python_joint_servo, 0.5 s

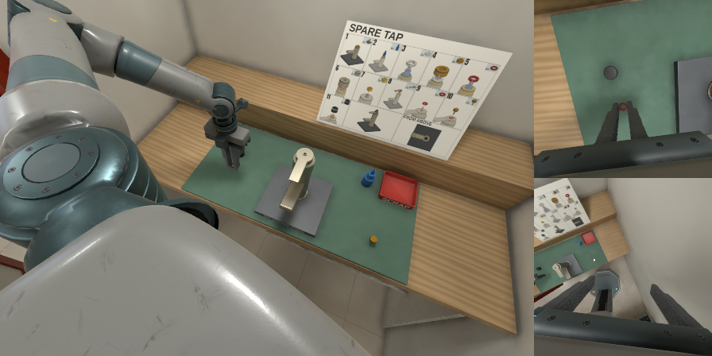R joints 164 18 -129 76 -33 109 -128, 463 -181 776, 4 -13 -99, -22 -97 12, 128. L joints 89 81 -125 118 -109 59 -118, 389 491 54, -1 0 -100, 34 -94 0, 19. Torso joints 855. Base. Head 44 56. Camera 105 52 718, 40 39 -83, 70 -72 0
right.servo_j([2.861, 0.321, -2.251, 1.334, -0.570, 1.904, -2.227])
right.gripper.move(0.128)
left.servo_j([1.545, 1.420, -2.181, 2.067, -1.905, 1.025, -2.056])
left.gripper.move(0.019)
torso.move(0.855)
base.move(0.000, 0.000, 0.000)
head.move(0.771, 0.972)

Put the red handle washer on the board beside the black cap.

left.servo_j([1.408, 1.387, -2.125, 2.014, -1.956, 0.953, -2.038])
left.gripper.move(0.009)
head.move(0.769, 0.971)
